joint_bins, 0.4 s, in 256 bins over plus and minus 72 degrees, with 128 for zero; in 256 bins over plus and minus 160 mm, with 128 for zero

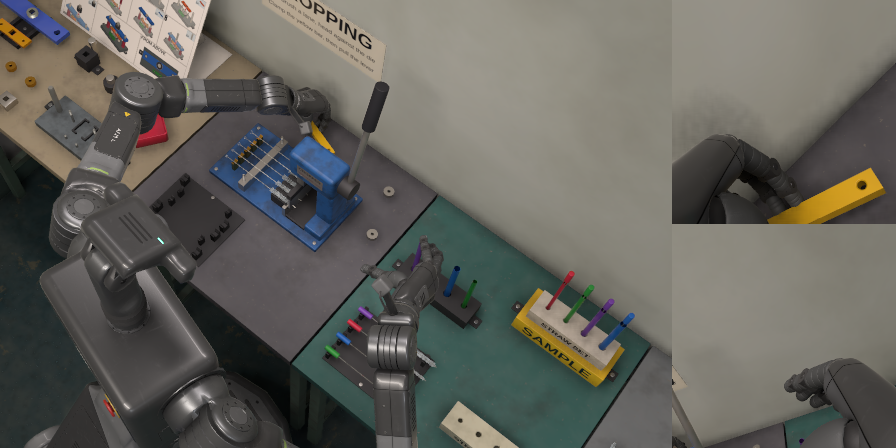R joints 45 50 -21 130 -118 68 -94, 445 -124 387, 17 82 -55, 98 -17 5, 96, tips 15 -12 123, 21 106 124, 4 106 125, -13 107 122, -28 104 102. L joints 71 47 -92 64 67 -34 33, 621 363 38, 2 -5 -100, -100 -4 -1, 12, tips 14 -32 125, 25 -58 126, 6 -60 125, -10 -42 56, -22 -41 51. Torso joints 346. Base. Camera -86 -565 1799, 30 35 -89, 81 -58 5

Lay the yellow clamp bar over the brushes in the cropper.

128 128 128 128 128 128 128 255 128 128 128 128 128 128 128 128 128 128 128 128 128 128 128 127 142 140 137 177 120 50 0 128 128 128 128 128 128 128 128 128 128 128 128 128 128 128 128 128 128 128
